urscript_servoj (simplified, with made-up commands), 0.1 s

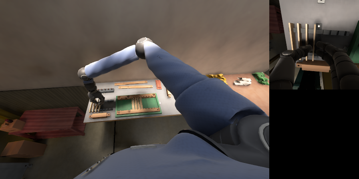R joints 85 2 -109 91 -68 -6 -82, 666 197 71, 1 5 -100, -17 -98 -5, 12, tips 0 -18 176, 15 16 178, -15 16 178. Torso joints 925. Base. Head -15 50. Camera 133 -23 835, 61 -16 -77, -26 -97 0
servoj([1.4876, 0.0397, -1.8974, 1.5865, -1.1939, -0.1045, -1.4247])
rq_move(235)
set_thumb([0.000, -0.018, 0.176])
set_index([0.015, 0.016, 0.178])
set_middle([-0.015, 0.016, 0.178])
set_torso([0.925])
set_base([0.000, 0.000, 0.0000])
set_head([-0.2638, 0.8811])

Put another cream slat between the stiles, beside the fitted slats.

servoj([1.4806, 0.0388, -1.9023, 1.5800, -1.1871, -0.1097, -1.4303])
rq_move(236)
set_base([0.000, 0.000, -0.0004])
